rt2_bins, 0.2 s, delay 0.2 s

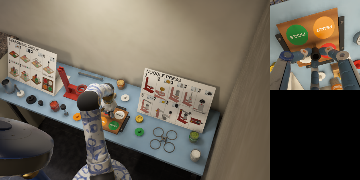R 528 89 835, 5 8 -100, 86 50 9, 19, tips 0 -17 146, 16 9 146, -15 8 145. Base. Camera -314 -253 2195, 60 13 -79, 14 -99 -5

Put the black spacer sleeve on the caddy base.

0 128 128 124 128 128 128 249 128 128 128 128 128 128 128 128 128 128 128 128
